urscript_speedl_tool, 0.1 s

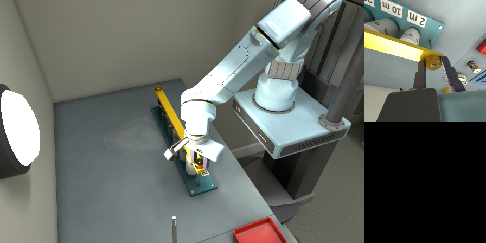R 41 608 535, 0 100 -1, 81 0 -59, 30. Camera 736, 0 65 76, 100 0 0

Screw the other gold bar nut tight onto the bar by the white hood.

speedl(in_tool([0.023, 0.003, -0.009, 0.05, 0.06, 1.28]), a=5)
rq_move(189)
